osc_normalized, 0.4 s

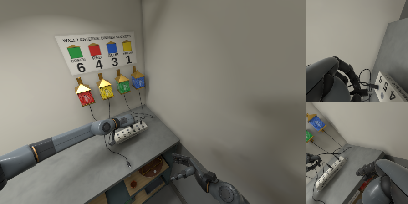R 391 -89 111, 11 93 -34, 94 -21 -26, 96, tips 17 -13 122, 29 106 123, 6 107 125, -18 107 121. L 647 163 126, 64 2 -77, -36 89 -28, 1, tips 17 -32 108, 25 -55 109, 6 -44 66, -13 -42 59. Base. Camera 138 3 678, 80 3 -59, 3 -100 0

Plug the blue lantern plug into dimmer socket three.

[0.000, 0.000, 0.000, 0.000, 0.000, 0.000, -1.00, 0.000, 0.000, 0.000, 0.000, 0.000, 0.000, 0.000, 0.000, 0.000, 0.000, 0.000, 0.000, 0.085, 0.194, -0.038, 0.117, -0.404, -0.123, 0.99, -0.004, -0.012, -0.006, -0.006, 0.014, -0.001, 0.000, 0.000, -0.006, 0.000, 0.000, -0.006, 0.000, 0.000, 0.000]
